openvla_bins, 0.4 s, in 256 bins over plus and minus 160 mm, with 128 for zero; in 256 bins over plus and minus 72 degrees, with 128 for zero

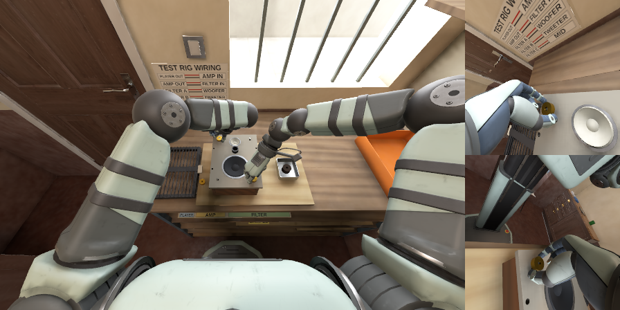R 79 85 566, -1 57 82, -75 55 -38, 16, tips 12 19 104, 13 59 105, 5 36 61, -8 34 55. L -57 -75 677, 0 58 82, 71 57 -40, 15, tips 13 -20 105, 13 -59 105, 6 -36 62, -8 -34 55. Base. Head 0 55. Camera 636, 0 -57 -82

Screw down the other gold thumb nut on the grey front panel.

128 128 128 128 126 124 50 128 128 128 128 128 128 128 128 128 128 128 129 129 129 127 128 126 125 50 128 128 128 128 128 128 128 128 128 128 128 128 128 128 128 128 128
